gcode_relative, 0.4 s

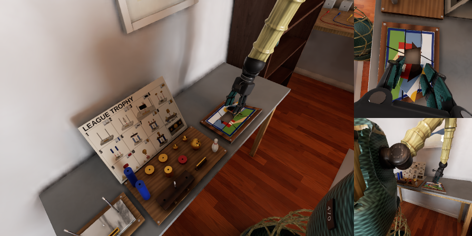R 506 -489 76, 19 29 -94, 84 -54 0, 49. Camera 421 223 755, 35 -58 -74, -90 -44 -8

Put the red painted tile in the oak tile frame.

G91 G1 X16.8 Y35.7 Z-16.8 A0.2 B-0.3 C11.5 S39.3
